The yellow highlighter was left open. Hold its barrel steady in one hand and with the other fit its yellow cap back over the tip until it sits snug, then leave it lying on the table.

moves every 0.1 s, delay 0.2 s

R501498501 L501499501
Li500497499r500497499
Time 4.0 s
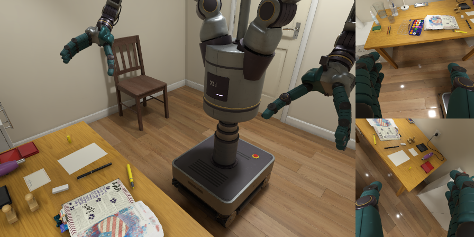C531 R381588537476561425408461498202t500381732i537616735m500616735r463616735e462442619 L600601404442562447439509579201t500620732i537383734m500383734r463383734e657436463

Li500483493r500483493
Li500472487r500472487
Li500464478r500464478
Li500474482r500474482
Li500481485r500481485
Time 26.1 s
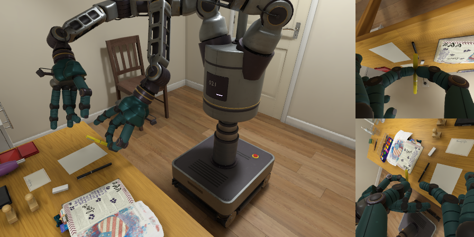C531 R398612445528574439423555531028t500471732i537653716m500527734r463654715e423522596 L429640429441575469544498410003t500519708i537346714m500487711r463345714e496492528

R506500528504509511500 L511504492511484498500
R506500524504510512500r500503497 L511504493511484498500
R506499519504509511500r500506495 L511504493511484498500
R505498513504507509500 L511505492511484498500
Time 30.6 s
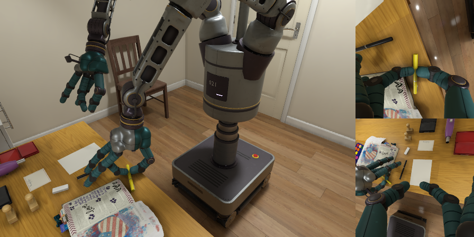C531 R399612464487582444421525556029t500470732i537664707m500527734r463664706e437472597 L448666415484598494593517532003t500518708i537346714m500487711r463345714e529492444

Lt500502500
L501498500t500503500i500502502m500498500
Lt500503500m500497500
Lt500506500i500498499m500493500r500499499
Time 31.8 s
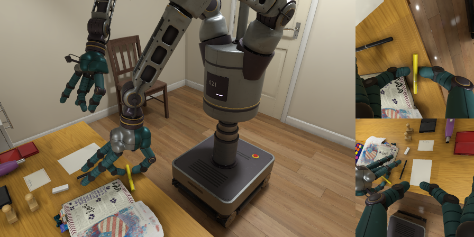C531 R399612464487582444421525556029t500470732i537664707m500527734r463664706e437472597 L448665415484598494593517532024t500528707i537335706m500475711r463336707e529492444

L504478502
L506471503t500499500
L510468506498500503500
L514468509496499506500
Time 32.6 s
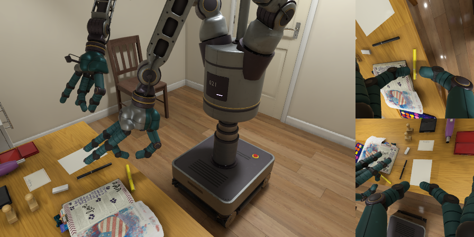C531 R399612464487582444421526555029t500470732i537664707m500527734r463664706e437472598 L454646420472595486590531531023t500527708i537336707m500475711r463337708e533470453

L520484514492499509500e476486554
L518487512491499509500e475497550
L515492507492498507500
L510495504494499505500
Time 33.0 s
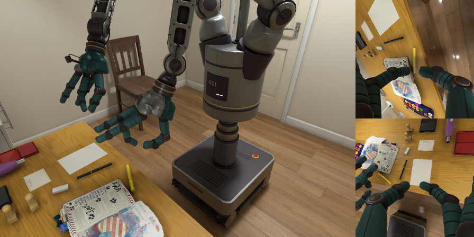C531 R399612464487582444421526555029t500470732i537664707m500527734r463664706e437472597 L462638425457587475583549527023t500527708i537336707m500475711r463337708e527458475

L505497502496499502500
hold
L501500500499500499500
hold
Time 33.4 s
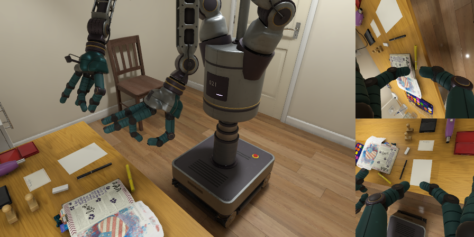C531 R399612464487582444421525556029t500470732i537664707m500527734r463664706e437472597 L465635427451581469579557524023t500527708i537336707m500475711r463337708e521458487

hold
hold
hold
L501499500
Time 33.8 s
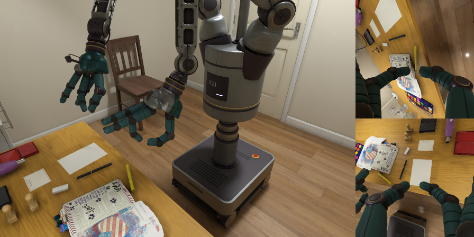C531 R399612464487582444421525556029t500470732i537664707m500527734r463664706e437472597 L465636427451581468579556524023t500527708i537336707m500475711r463337708e520459488

hold
hold
hold
hold
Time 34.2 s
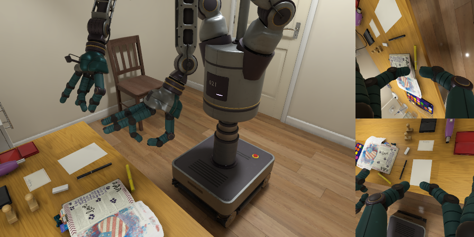C531 R399612464487582444421525556029t500470732i537664707m500527734r463664706e437472597 L465636427452581468579556524023t500527708i537336707m500475711r463337708e520459488

hold
hold
hold
hold
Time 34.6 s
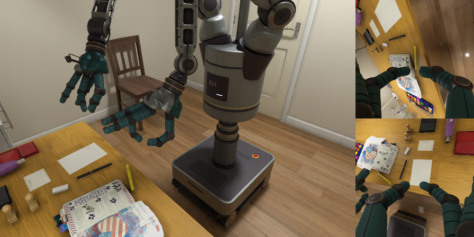C531 R399612464487582444421525556029t500470732i537664707m500527734r463664706e437472597 L465636427452581468579556524023t500527708i537336707m500475711r463337708e520459489

done
